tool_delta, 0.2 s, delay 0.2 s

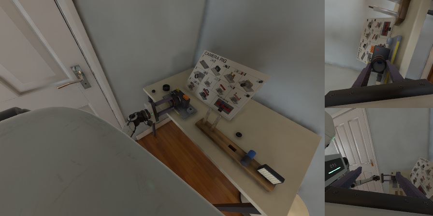R 355 165 106, -77 7 63, 62 34 71, 128. L 56 505 499, 85 0 53, 21 92 -33, 55. Base. Head 38 48. Camera 1361, 0 74 67, 100 0 0

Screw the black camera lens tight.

R500500500 L500499500500500501511 B500500500
